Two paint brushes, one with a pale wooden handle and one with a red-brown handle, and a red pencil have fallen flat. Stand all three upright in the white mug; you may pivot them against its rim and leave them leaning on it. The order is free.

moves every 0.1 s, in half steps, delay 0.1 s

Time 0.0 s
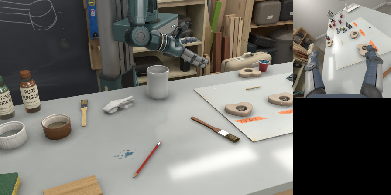C528 R543583490590532528516536408106t500437622i510562623m490562623e493514501

R501498502
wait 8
R500502500501500502500t500501500i500499500m500499500
R499508484504502511500t500509500i500491500m500491500
R499516463507504523500t500512500i500488500m500488500
R501526437510508539500t500511500i500489500m500489500
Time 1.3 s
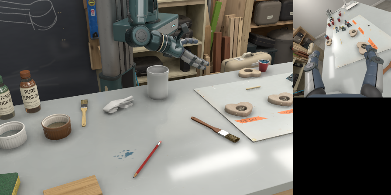C528 R542585485588539528511540409097t500444623i510555624m490555624e494514500

R505536417515514552500t500509499i500490499m500490499
R509544411513520559500t500507499i500490497m500490497
R516550413509524560500t500506500i500489495m500489495
R524554419502528560500t500506499i500487489m500487489
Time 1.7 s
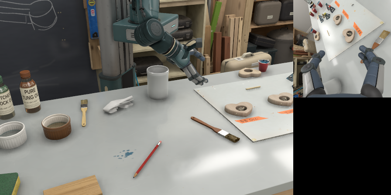C528 R543595466568569524481548414074t500453622i510542621m490542621e502519497

R531560425496532560500t500506496i500487488m500487488
R536564436491536557500t500507493i500489490m500489490
R541566443485538553500t500508491i500497495m500497495
R545564450480538548500t500512489i500498498m500498498
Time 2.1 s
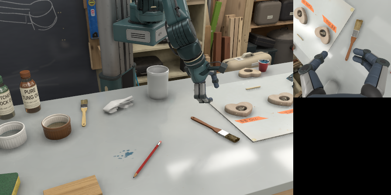C528 R550610451537593507443528423052t500462616i510528610m490528610e518527495

R544560459476534543500t500510492i500498500m500498500
R535546472479526532500t500507496i500499500m500499500
R524530484483518520500t500502504i500495499m500495499
R511514494490510509500t500494504i500499500m500499500
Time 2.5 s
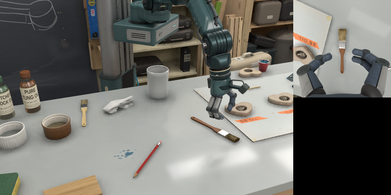C528 R558621443513598488425502434041t500472610i510527609m490527609e532536497

R502504499t500499499
Rt500501496
Rt500504496
hold
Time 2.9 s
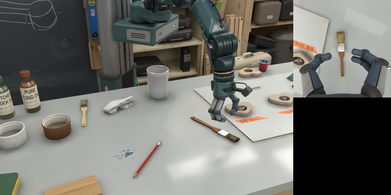C528 R558621443512598487424500435040t500471609i510526609m490526609e532536497

R499498504
R499510504501500502500t500501500
R499532504
R501552502
R501564502
